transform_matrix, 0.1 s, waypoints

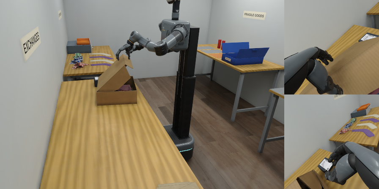R 422 -250 347, 76 37 -54, 39 -92 -9, 26, tips 17 25 123, 25 68 124, 6 68 125, -14 68 121. L 524 12 365, -1 0 -100, -99 14 1, 80, tips 16 1 124, 28 -95 125, 6 -95 125, -17 -95 121. Base. Camera 899 1868 860, -26 -87 -41, -96 28 1
right matrix: 0.526 0.388 0.757 0.422 0.139 -0.917 0.373 -0.250 0.839 -0.090 -0.536 0.347; gripper: 0.026; thumb: 0.017 0.025 0.123; index: 0.025 0.068 0.124; middle: 0.006 0.068 0.125; ring: -0.014 0.068 0.121
left matrix: -0.142 -0.990 -0.013 0.524 -0.990 0.142 0.002 0.012 0.000 0.013 -1.000 0.365; gripper: 0.080; thumb: 0.016 0.001 0.124; index: 0.028 -0.095 0.125; middle: 0.006 -0.095 0.125; ring: -0.017 -0.095 0.121
base: 0.000 0.000 0.000

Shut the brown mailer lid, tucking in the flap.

right matrix: 0.526 0.394 0.754 0.422 0.140 -0.914 0.380 -0.250 0.839 -0.094 -0.536 0.348; thumb: 0.017 0.026 0.123; index: 0.025 0.067 0.124
left matrix: -0.137 -0.990 -0.017 0.525 -0.991 0.137 -0.007 0.011 0.010 0.016 -1.000 0.365; gripper: 0.079
